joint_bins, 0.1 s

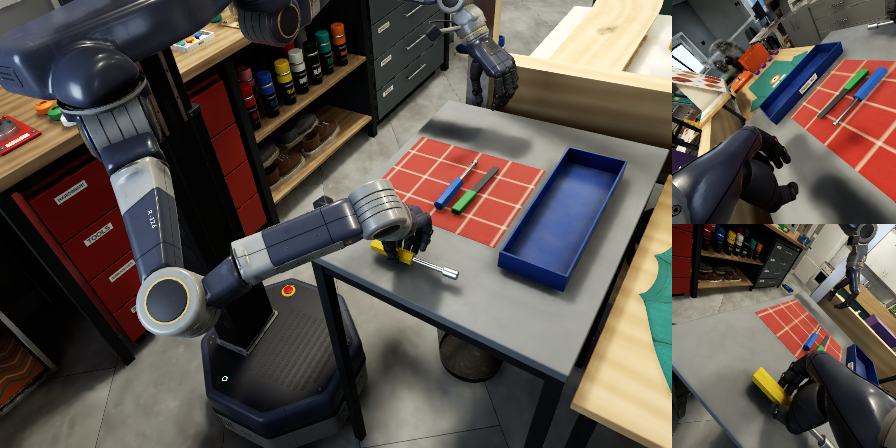R joints 34 61 -76 83 89 -76 -55, 465 -48 30, 0 0 -100, -10 99 0, 17, tips 17 30 124, 21 64 125, 4 61 125, -13 57 122, -28 57 109. L joints 83 88 -95 88 103 -50 -24, 494 407 89, 1 0 -100, -92 40 -1, 27, tips 15 -26 125, 21 -67 125, 4 -68 125, -13 -68 122, -27 -71 109. Torso joints 569. Base. Camera 735 -605 691, -43 60 -68, 87 47 -13

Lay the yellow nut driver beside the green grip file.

124 131 130 131 122 133 148 5 128 128 128 128 128 128 128 128 128 128 128 128 128 128 128 128 128 128 128 128 128 128 72 128 128 128 128 128 128 128 128 128 128 128 128 128 128 128 128 128 128 128
